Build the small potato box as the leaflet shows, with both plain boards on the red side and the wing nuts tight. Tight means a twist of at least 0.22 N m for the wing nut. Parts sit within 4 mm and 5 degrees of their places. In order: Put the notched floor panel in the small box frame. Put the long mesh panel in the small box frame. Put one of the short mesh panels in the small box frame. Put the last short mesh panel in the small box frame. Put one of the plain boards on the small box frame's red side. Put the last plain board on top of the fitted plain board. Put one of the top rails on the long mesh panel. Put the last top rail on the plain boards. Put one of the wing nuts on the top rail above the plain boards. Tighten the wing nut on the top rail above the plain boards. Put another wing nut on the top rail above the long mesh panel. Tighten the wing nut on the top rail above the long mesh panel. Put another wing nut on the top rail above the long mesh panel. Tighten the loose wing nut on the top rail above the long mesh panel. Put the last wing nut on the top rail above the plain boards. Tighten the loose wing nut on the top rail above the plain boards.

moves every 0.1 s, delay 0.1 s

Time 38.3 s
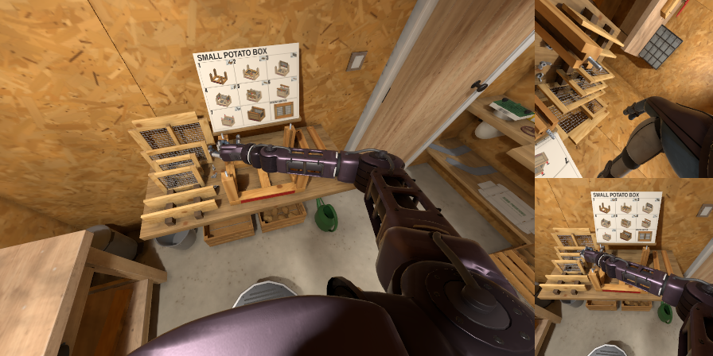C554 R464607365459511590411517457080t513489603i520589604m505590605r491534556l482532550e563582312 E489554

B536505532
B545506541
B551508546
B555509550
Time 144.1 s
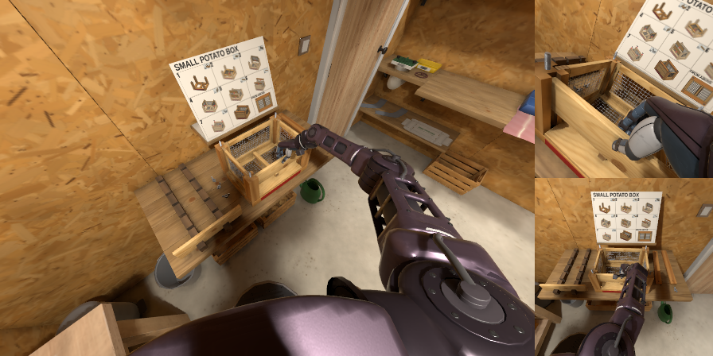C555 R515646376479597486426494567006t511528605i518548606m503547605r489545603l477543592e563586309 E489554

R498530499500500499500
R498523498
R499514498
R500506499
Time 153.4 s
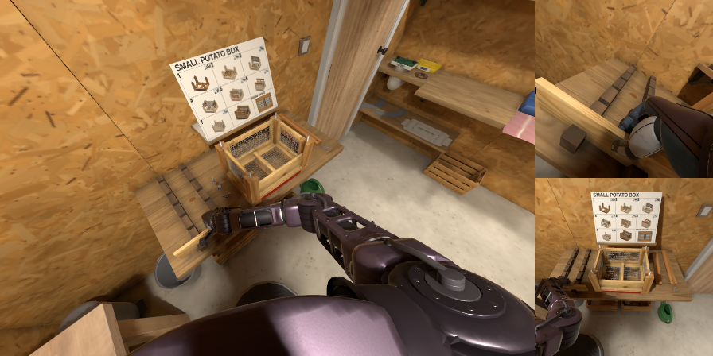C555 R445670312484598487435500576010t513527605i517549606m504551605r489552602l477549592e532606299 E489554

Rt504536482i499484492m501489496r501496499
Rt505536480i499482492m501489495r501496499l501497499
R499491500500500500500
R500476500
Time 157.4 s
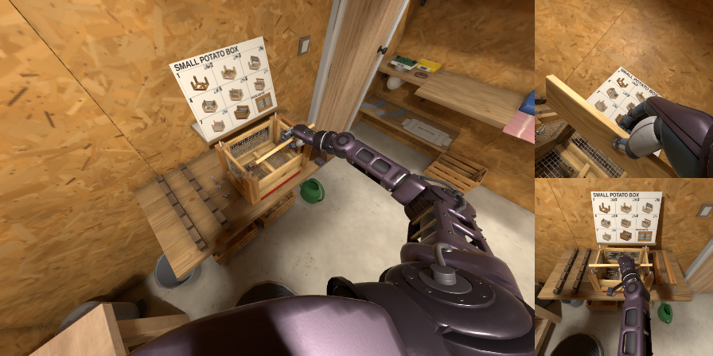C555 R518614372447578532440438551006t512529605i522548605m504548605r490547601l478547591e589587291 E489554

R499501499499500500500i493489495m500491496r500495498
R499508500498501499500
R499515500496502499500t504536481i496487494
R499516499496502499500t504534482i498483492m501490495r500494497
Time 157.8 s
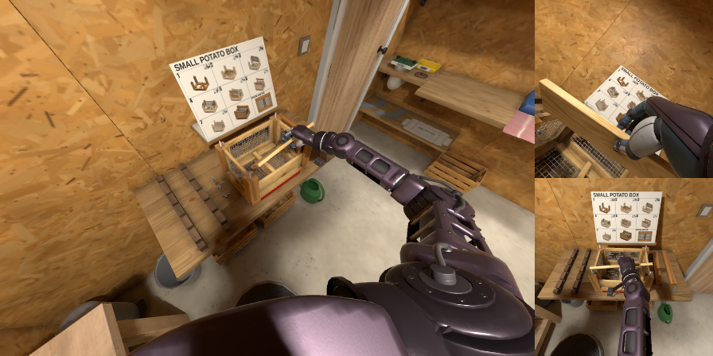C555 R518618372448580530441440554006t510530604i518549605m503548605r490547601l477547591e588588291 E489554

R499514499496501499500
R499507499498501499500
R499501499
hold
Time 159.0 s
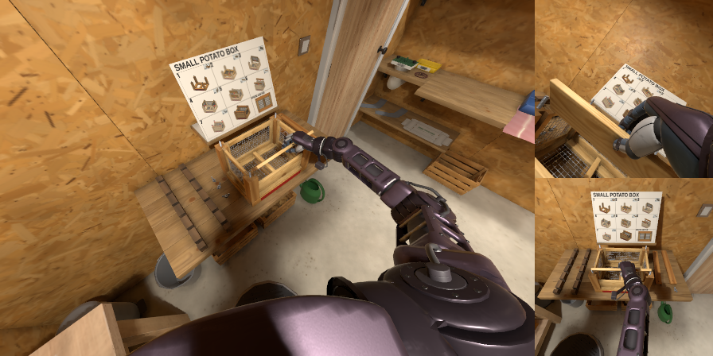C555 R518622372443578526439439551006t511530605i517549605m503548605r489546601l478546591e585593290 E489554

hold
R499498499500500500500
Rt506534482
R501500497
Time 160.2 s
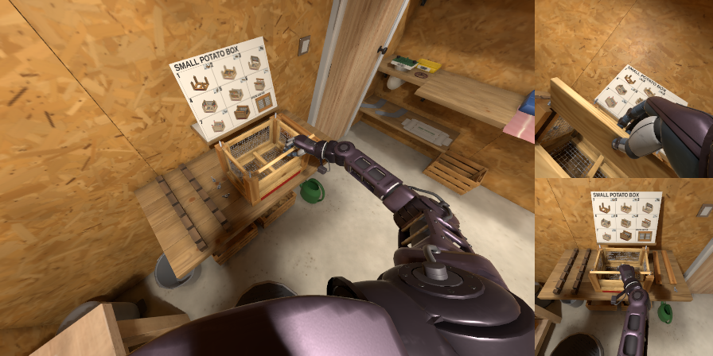C555 R520624368443578525439439551006t513530605i521549605m503547605r489546600l478546591e586594288 E489554

R502501496
R498500500495501497500
R493497506488500491500e502472522
R491495509485500488500e499465529
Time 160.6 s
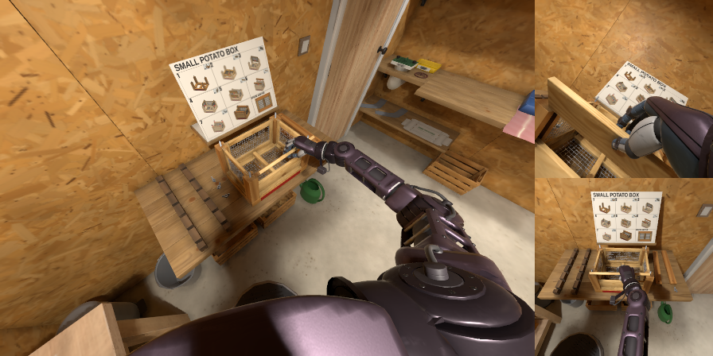C555 R519624369448583519436448556006t513530605i521549605m503547605r489546600l478546591e587589292 E489554

R493496509485500487500i495481490m501490494
R493497508486500487500
R493498508486500488500
R493500508487500489500
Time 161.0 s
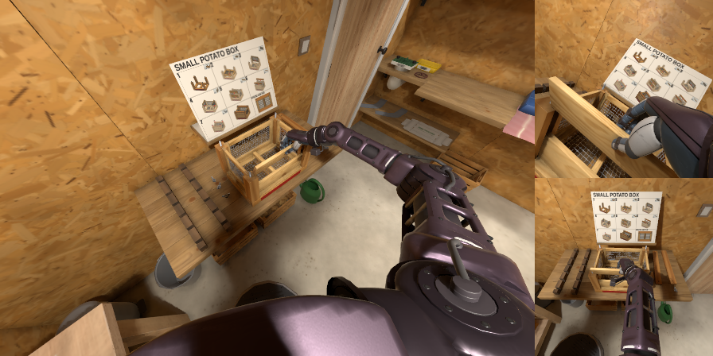C555 R517623373465594499429474565006t513530605i520549605m503547604r489546600l478546591e582578303 E489554

R493502507488500489500
R493504506490500491500
R494506504493500493500
R495505502496500496500
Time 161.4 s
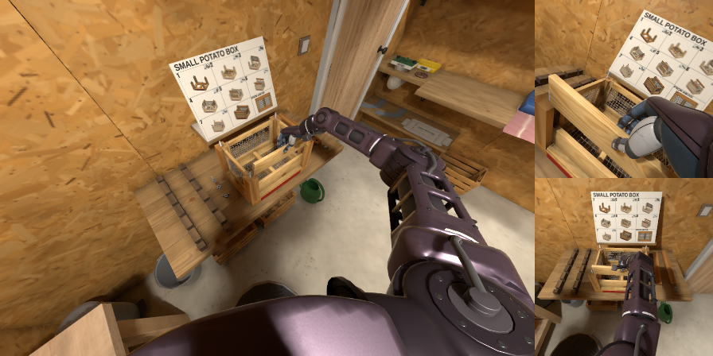C555 R515626375478596483427495568006t513529605i520549605m503547604r489546600l478546591e574574309 E489554

R496505499
R496504498500500499500
hold
hold
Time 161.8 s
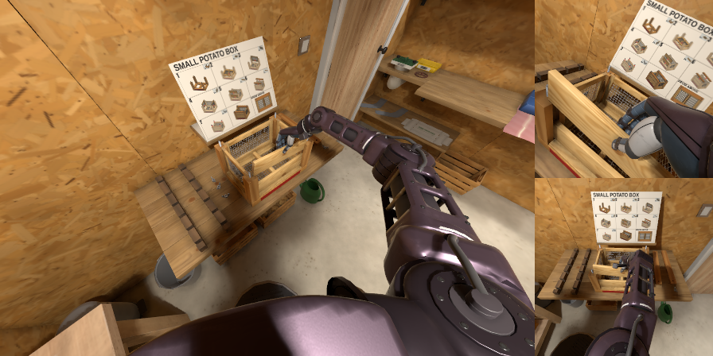C555 R515627376479596482427497568006t513529605i520548604m503547604r489546600l478546591e571575310 E489554

R496498497t506534482i496481491m501491496r501495497
R497491497
R498482497
R498477498
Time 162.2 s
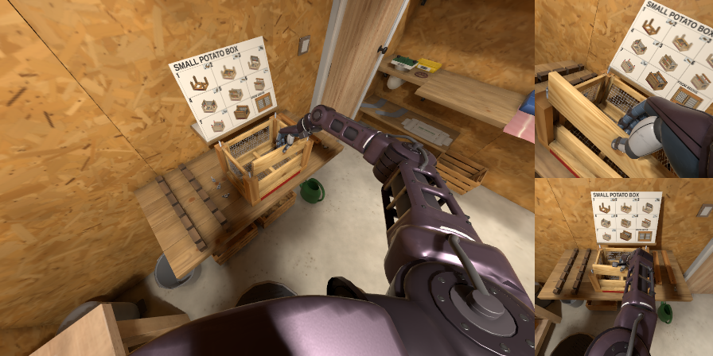C555 R515622375479596482427497568006t514530605i520549605m505548605r490545600l478546591e573573310 E489554

R500477499501500501500
R502478499503500502500m499491495r501497498e509489499
R502481498505500503500
R502488496509501504500
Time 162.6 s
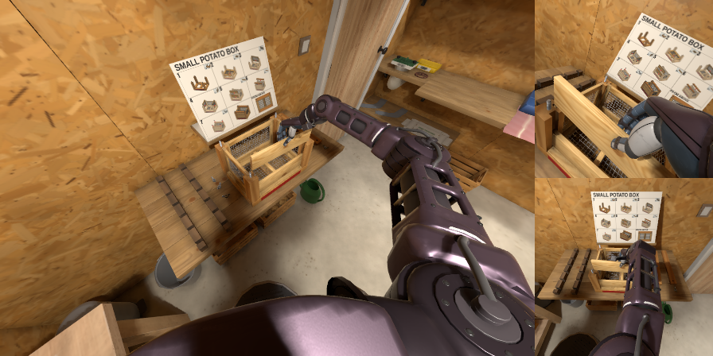C555 R516615376477596486427492568006t514530605i519549605m504547604r490545599l478546591e576569309 E489554

R502495494512501506500i497479490r500499500
R502498494513501507500
R501499494513501507500
R501499494513501507500
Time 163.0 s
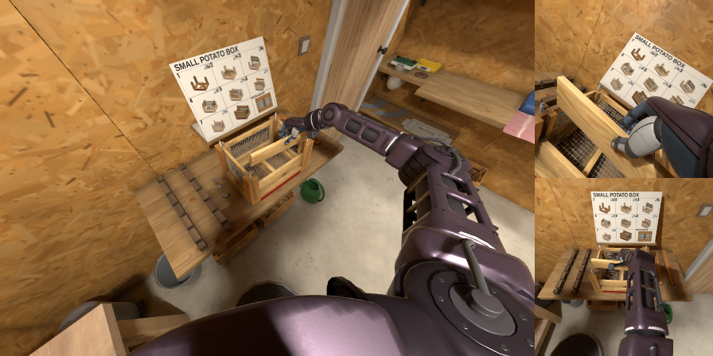C555 R516614374467594507430470565006t514530605i518550605m503547604r490545599l478546591e584572303 E489554

R501499494513501507500
R501499493514501507500
R501498493513501507500
R502499494512501506500
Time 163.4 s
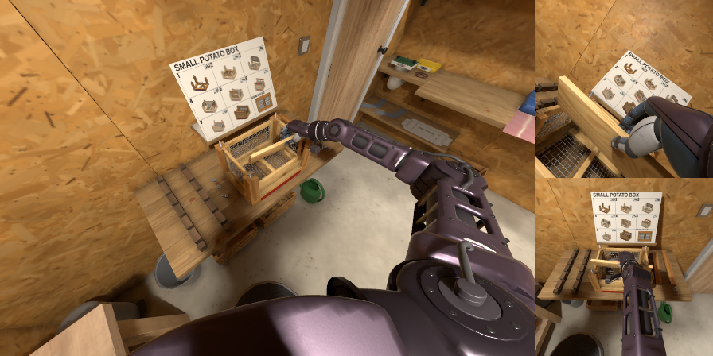C555 R517613373459588524435453559005t514530605i518550605m503547604r490545599l478546591e590576297 E489554

R501499495510501505500
hold
Rt503533482i499480490m501491495
R498499499500500500500
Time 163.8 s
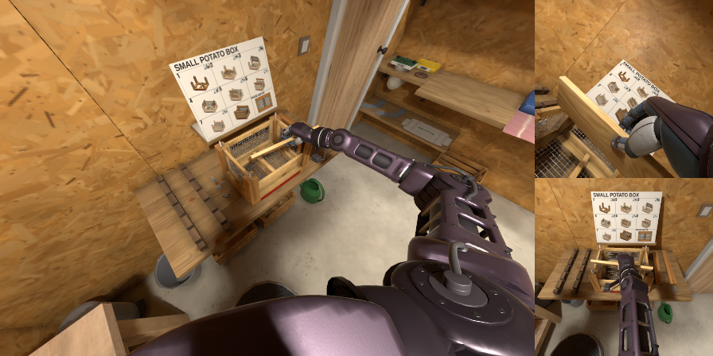C555 R518613373455583532437445555005t514530605i517550605m503547604r490545599l478546591e591579294 E489554

hold
R499501499500499500500
R500509499501494501500
R501517498502488502500
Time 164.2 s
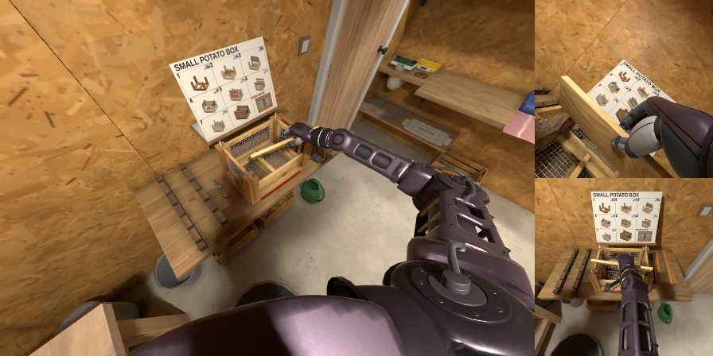C555 R518615373453583531436444553005t514530605i517550605m504547604r490545599l478546591e590583293 E489554

R501519498502487503500
R500516498502488504500
R499509498
R499503499501498500500t502533482
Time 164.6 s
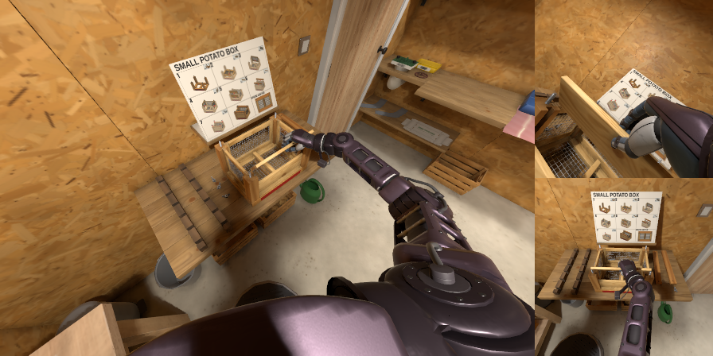C555 R518622372445580524431440540005t514530605i517550605m504547604r490545599l478546591e583592293 E489554

hold
hold
hold
hold
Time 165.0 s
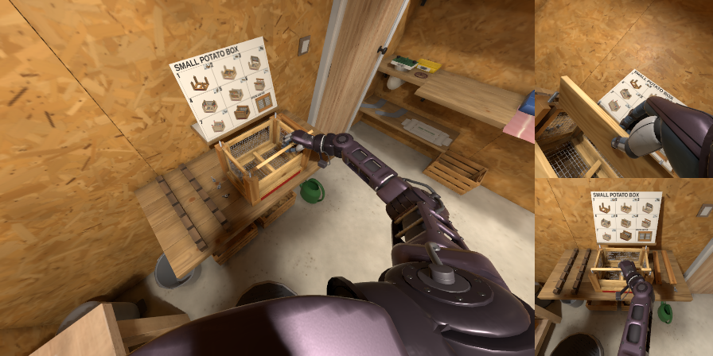C555 R518622372445580525431440540005t514530605i517550605m504547604r490545599l478546591e583592293 E489554

R501501496
R502502494500499500500
R503502494t501533482
R503503494501499499500
R501502495
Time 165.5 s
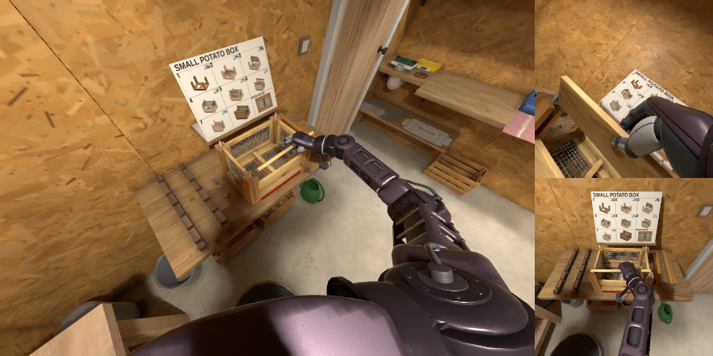C555 R519623370445580524430440539005t514530605i517550605m504547604r490545599l478546591e584593291 E489554

R499501495500501500500
R499501496499502501500
R501501496
R502501496499501501500
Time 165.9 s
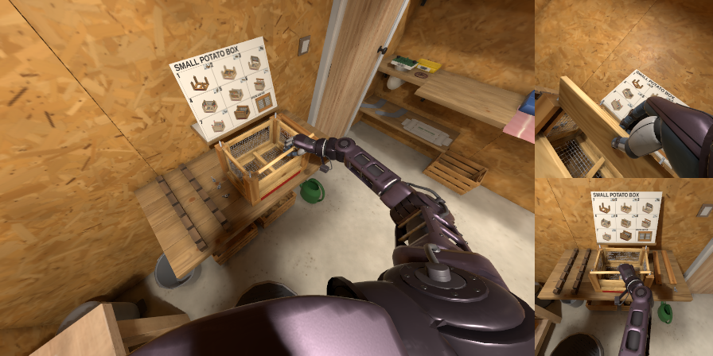C555 R520624369445580525431440541005t514530605i517550605m504547604r490545599l478546591e585593290 E489554

R501501497498501500500e504496499
R496499502493501495500
R492496507487500489500
R491496509485500487500
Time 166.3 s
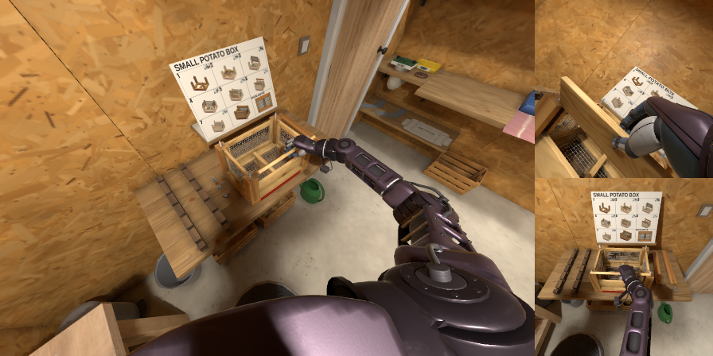C555 R519624370451586516427450547005t514530605i517550605m504547604r490545599l478546591e585588295 E489554

R492496508485500487500
R493496507486500488500
R493497507487500488500
R493500506488500489500t500533482
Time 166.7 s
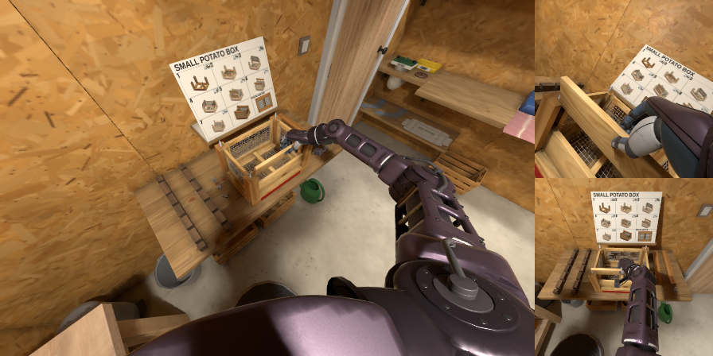C555 R517624373466594498421472555005t514530605i517550605m504547604r490545599l478546591e579579304 E489554

R493502506489500490500
R494503505491500492500
R496504503494500494500
R497504501
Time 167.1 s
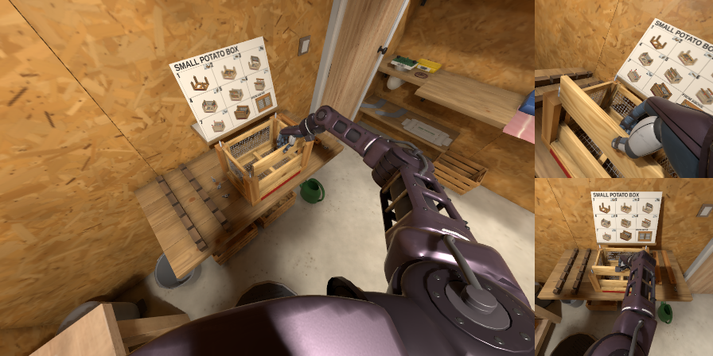C555 R515626375479596483419492558005t514530605i517550605m504547604r490545599l478546591e570576310 E489554

R498504500
R499503499
hold
Rr500500501
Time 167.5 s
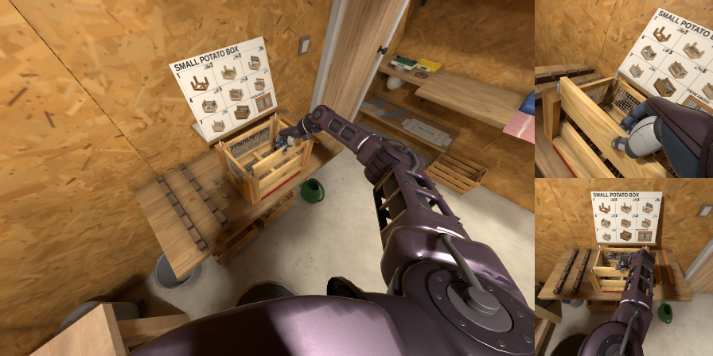C555 R515628376480596482419494558005t514530605i517550605m504547604r490545599l478546591e568577311 E489554

hold
R499500498
R499509498r500498499
R499519499499500500500
R498524499
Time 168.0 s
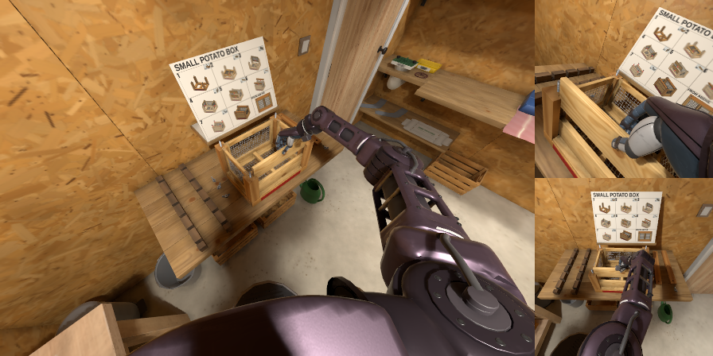C555 R515632376480596482419494558005t513530605i516550605m504547604r490545600l478546591e566579311 E489554

R498523500
R499517499
R500511498
R500505498
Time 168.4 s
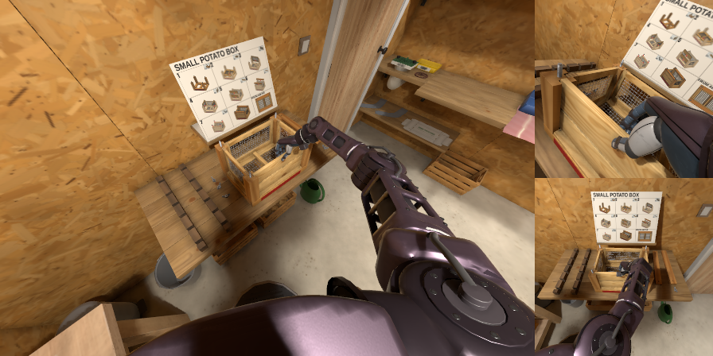C555 R515640376480596481419495558005t514530605i516550605m504547604r490545600l478546591e562583311 E489554

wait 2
Rt499532482i500479490
hold
R499500499
hold
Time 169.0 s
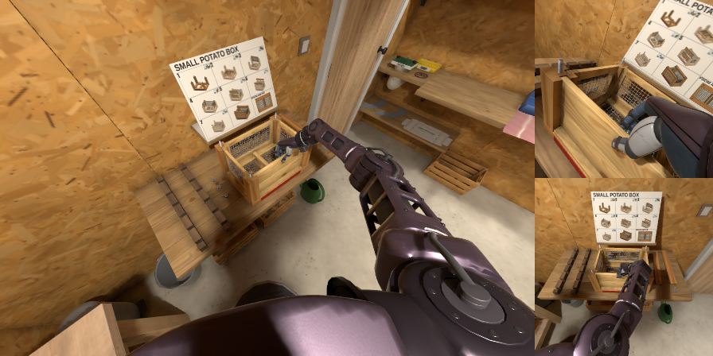C555 R515641376480596481419494558005t513530605i517550605m504547604r490545600l478546591e562583311 E489554

hold
Rt499525489i499484493m500493497r500499500
Rt499509497i500494498m500498499
Rt500499500i501501500m500501500r500501500l500501500
R500500499t500497500i502503500m500503500r500503500l500504500
Rt500496500i500505500m500505500r500504500l500506500
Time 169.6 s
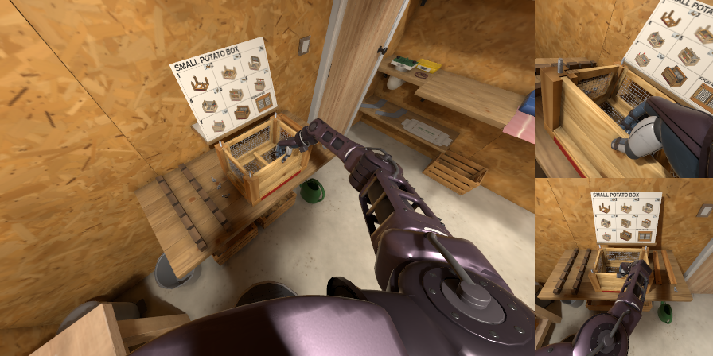C555 R515641376480596481419494558010t514528605i517552605m503549604r490546600l478547591e562583311 E489554

Rt499484499i500516500m500513500r500516501l499515501
Rt499486499m500514500r500515502
Rt499491500i500507500m500510501r500513501l500510500
Ri500499500l500507499
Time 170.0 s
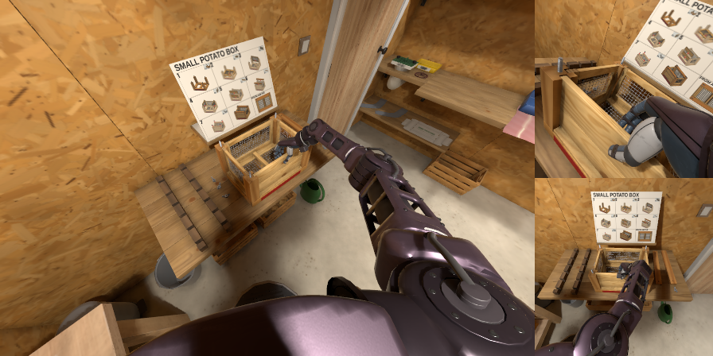C555 R515641376480596481419494558037t513515604i517566605m503563605r490561602l477561592e562583311 E489554

hold
Rl500503500
hold
hold
R500485498e511491499
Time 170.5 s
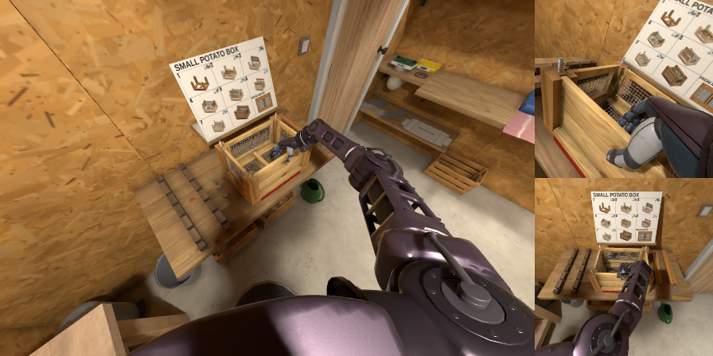C555 R515641376480596481419494558036t513514605i517563605m503564605r490564602l477566592e562583311 E489554

R503471496503499498500e524484498
R514465488510497495500e542480490
R525465480518495491500
R535471472524492488500
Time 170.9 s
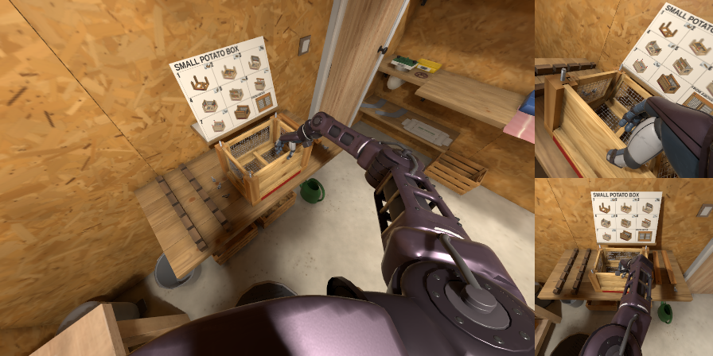C555 R520629373486599492417493555036t513514605i517563605m503564605r490564602l477566592e579575306 E489554

R539479468528491486500
R536484470526491486500
R528487475521492489500
R520491482515494492500
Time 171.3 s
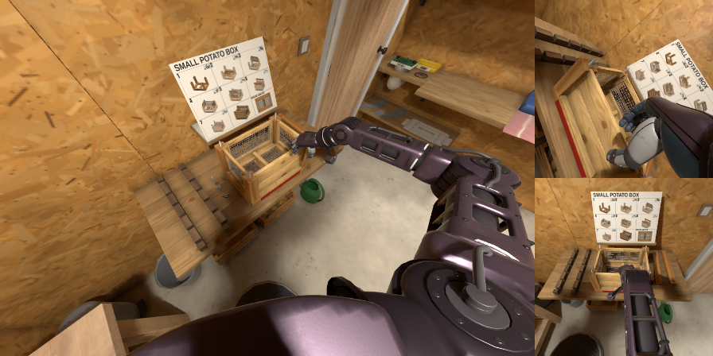C555 R536620363505595530409492541036t513514605i517563605m503564605r490564602l477566592e598567291 E489554

R513494488510496494500
R505497494505499497500
hold
R499500500
